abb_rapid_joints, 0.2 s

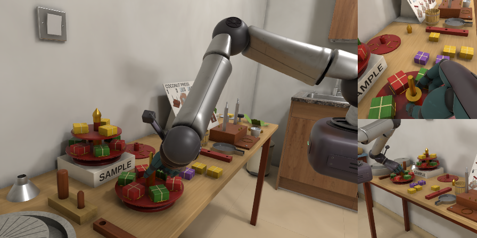R joints -11 74 49 96 76 -93 26, 520 223 77, 64 4 -77, 7 -100 0, 12, tips 15 28 124, 15 64 125, 6 45 63, -10 43 55, -22 42 50. Torso joints 728. Base. Camera 136 725 395, 50 -83 -25, -84 -53 7
MoveAbsJ [-11.1,74.2,48.5,96.2,75.6,-93.3,26.1], vmax, fine, tool0;
g_MoveTo 11.8;
Set_thumb [15.4,27.6,124.5];
Set_index [15.2,64.4,125.5];
Set_middle [6.3,44.6,63.1];
Set_ring [-9.8,43.1,55.5];
Set_little [-21.9,41.9,50.4];
Set_torso [728.4];
Set_base [0.0,0.0,0.0];

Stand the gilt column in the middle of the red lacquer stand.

MoveAbsJ [-11.0,74.6,48.5,96.1,75.3,-93.3,26.2], vmax, fine, tool0;
g_MoveTo 0.0;
Set_thumb [15.5,36.9,122.0];
Set_index [16.7,55.6,123.5];
Set_middle [6.3,44.6,63.0];
Set_ring [-10.0,43.3,55.3];
Set_little [-21.5,41.9,50.3];
Set_base [-0.1,0.1,0.0];
